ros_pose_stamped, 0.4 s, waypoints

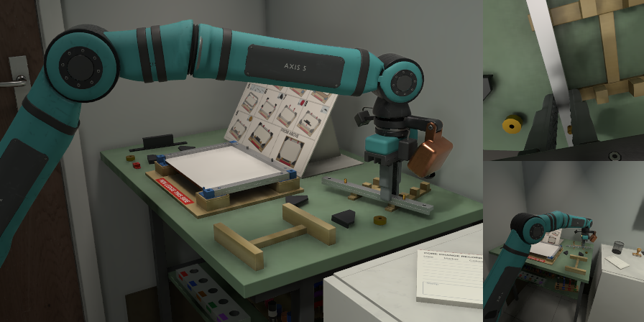R 860 -403 833, -1 0 -100, 99 16 0, 15. Base. Camera 58 -1116 1258, 52 80 -32, 83 -56 -5
pose: {position: {x: 0.8599, y: -0.4025, z: 0.8334}, orientation: {x: -0.647, y: -0.762, z: 0.001, w: 0.003}}
gripper: {position: 0.0146}
base: {forward: 0.0000, left: 0.0000, turn_left: 0.000}

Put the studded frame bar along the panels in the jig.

pose: {position: {x: 0.8412, y: -0.3812, z: 0.8726}, orientation: {x: -0.647, y: -0.762, z: 0.000, w: 0.003}}
gripper: {position: 0.0005}
base: {forward: -0.0001, left: 0.0001, turn_left: 0.001}
